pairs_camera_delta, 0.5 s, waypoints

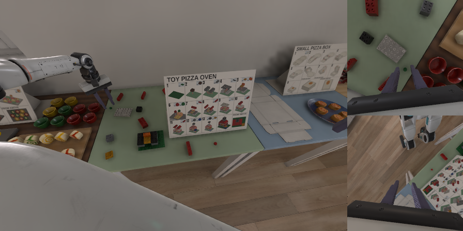R 396 39 247, 0 64 77, -68 -56 47, 44. L -388 -65 689, 0 64 77, -71 54 -46, 39. Base. Head 20 50. Camera 532, 0 -64 -77

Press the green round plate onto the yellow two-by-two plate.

R: rotation rx=-0.1 ry=+0.0 rz=+0.0 | L: position x=-5 y=+11 z=+25 rotation rx=+0.0 ry=+0.0 rz=+0.1 | base forward=+0 left=+0 turn_left=+0.0
